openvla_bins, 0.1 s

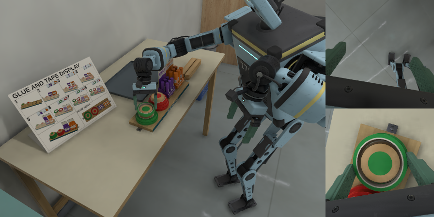R -84 -7 1180, 4 95 31, -100 4 -1, 86. L 246 60 775, -17 80 58, -18 -60 78, 110. Base. Camera 833, -3 -77 -64

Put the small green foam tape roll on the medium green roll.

128 129 129 128 128 128 198 128 128 128 128 128 128 254 128 128 128
